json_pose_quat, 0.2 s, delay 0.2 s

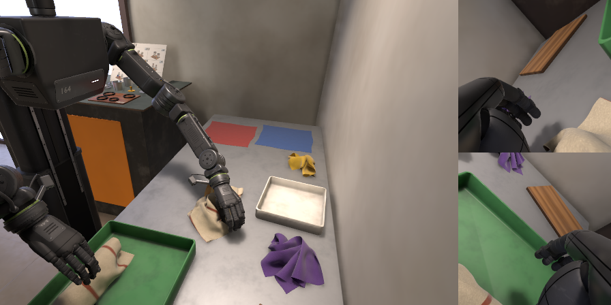R 381 -392 942, -5 0 -100, 100 1 -5, 81, tips 13 -11 103, 17 89 104, 4 90 105, -11 90 102, -24 88 86. L 618 -93 833, 22 -26 -94, -61 72 -34, 46, tips 13 -10 105, 18 -69 106, 3 -69 105, -11 -69 102, -23 -72 92. Base. Camera 755 -643 1383, -22 85 -48, 97 26 3
{"right": {"position": [0.381, -0.392, 0.942], "rotation": [0.019, -0.705, -0.709, 0.020], "gripper": 0.081, "thumb": [0.013, -0.011, 0.103], "index": [0.017, 0.089, 0.104], "middle": [0.004, 0.090, 0.105], "ring": [-0.011, 0.090, 0.102], "little": [-0.024, 0.088, 0.086]}, "left": {"position": [0.618, -0.093, 0.833], "rotation": [0.059, -0.338, 0.925, -0.162], "gripper": 0.046, "thumb": [0.013, -0.010, 0.105], "index": [0.018, -0.069, 0.106], "middle": [0.003, -0.069, 0.105], "ring": [-0.011, -0.069, 0.102], "little": [-0.023, -0.072, 0.092]}, "base": [0.000, 0.000, 0.000]}

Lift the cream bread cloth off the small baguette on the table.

{"right": {"rotation": [0.019, -0.704, -0.709, 0.020], "thumb": [0.013, -0.012, 0.103], "index": [0.017, 0.090, 0.105], "middle": [0.003, 0.090, 0.105], "little": [-0.024, 0.089, 0.085]}, "left": {"position": [0.611, -0.086, 0.864], "rotation": [0.053, -0.347, 0.925, -0.146], "gripper": 0.081, "thumb": [0.013, 0.010, 0.103], "index": [0.018, -0.089, 0.104], "middle": [0.003, -0.090, 0.105], "ring": [-0.011, -0.087, 0.102], "little": [-0.024, -0.088, 0.086]}}
